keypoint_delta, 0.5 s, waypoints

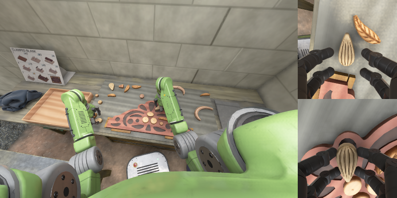R 84 655 369, 0 100 0, 42 0 -91, 29, tips 18 -23 146, 18 22 146, -18 18 146, -18 -19 146. L -375 659 282, 0 100 1, -10 -1 99, 43, tips 19 29 147, 18 -30 147, -18 -30 147, -18 30 146. Base. Camera 729, 0 83 56, 100 0 0

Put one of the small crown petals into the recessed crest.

R502510501507500486493500513t500508497i500488496m500495499r500506498 L502514498501501493499501509t500497499i500504499m500503500r500497500 B500500500
